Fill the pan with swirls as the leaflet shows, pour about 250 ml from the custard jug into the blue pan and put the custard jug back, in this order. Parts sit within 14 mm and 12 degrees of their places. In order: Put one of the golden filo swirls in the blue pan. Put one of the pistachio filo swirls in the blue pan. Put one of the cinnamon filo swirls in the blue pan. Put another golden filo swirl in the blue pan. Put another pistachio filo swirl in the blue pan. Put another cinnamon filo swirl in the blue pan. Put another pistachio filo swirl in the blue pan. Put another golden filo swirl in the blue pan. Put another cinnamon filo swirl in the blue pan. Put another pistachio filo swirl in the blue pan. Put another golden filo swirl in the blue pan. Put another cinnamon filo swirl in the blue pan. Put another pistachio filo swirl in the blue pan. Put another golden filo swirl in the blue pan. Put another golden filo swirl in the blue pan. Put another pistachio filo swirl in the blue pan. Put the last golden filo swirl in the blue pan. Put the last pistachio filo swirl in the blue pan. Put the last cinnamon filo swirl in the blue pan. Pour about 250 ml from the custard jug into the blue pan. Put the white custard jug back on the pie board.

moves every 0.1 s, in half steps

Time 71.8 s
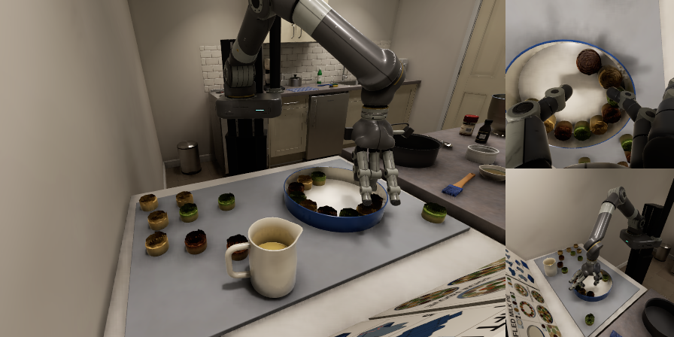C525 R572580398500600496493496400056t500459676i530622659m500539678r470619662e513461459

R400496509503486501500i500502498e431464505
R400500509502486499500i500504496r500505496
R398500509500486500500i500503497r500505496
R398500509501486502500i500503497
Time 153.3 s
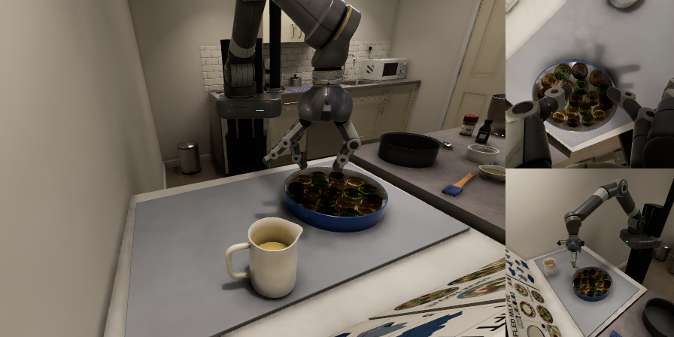C525 R537558380501600499405502531057t500459676i530623659m500539678r470619662e503449466

R463500452499534498500r500503497
R463500452499534498500r500506494
R465500452497536499500r500507494
R465500452497536499500
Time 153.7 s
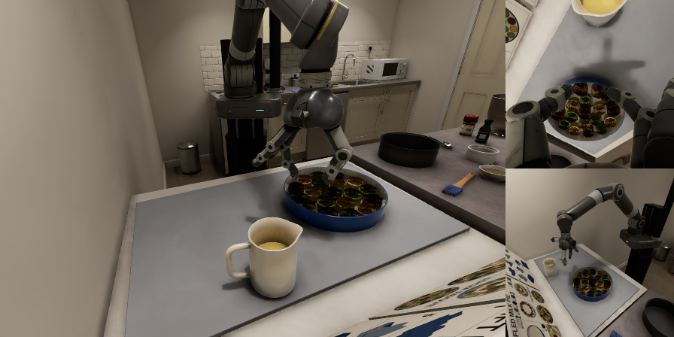C525 R530557369502600498418503556057t500459676i530623659m500539678r470621661e503455460

R466500453497534497500r500505496
R463500452497534497500r500503497
R463500452497534499500r500501499
R465500452497534499500
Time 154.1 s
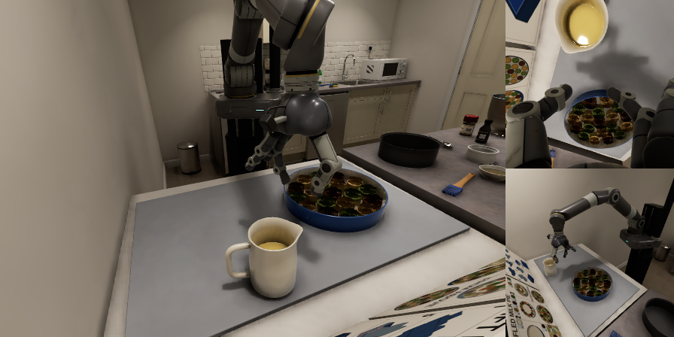C525 R522558358503600496436505576057t500459676i530623659m500539678r470624657e501462455

R465500452497534499500
R465500452497534499500
R465500452496536500500
R466502453496536500500
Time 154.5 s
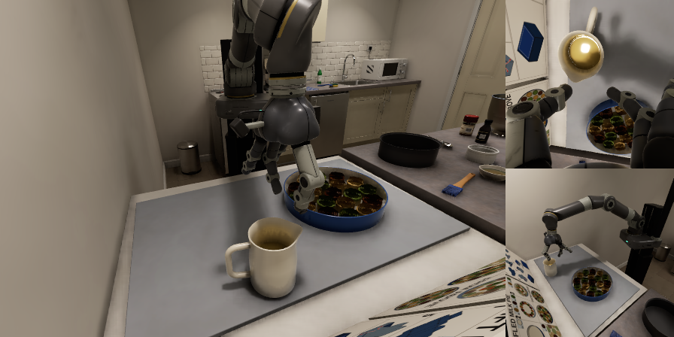C525 R514557347502600494459507591057t500459676i530623659m500539678r470625657e500472449

R466506453497534499500
R466510453497532499500
R474524463497524499500
R485534478496514500500
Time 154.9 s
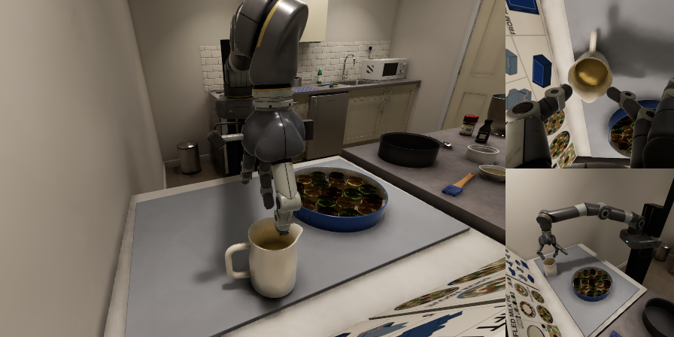C525 R508560339502600492478508597057t500459676i530623659m500539678r470625657e498486443

R494524490498506501500
R498506496498502501500
hold
hold
